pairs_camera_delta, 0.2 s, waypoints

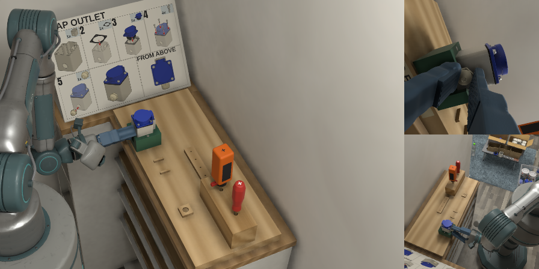R -204 -8 1914, 90 -29 33, 29 -17 -94, 15. Base. Camera 1503, 4 -67 -74

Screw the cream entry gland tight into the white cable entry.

position x=+1 y=+0 z=+1 rotation rx=+1.0 ry=-0.1 rz=+0.2 grip=-3
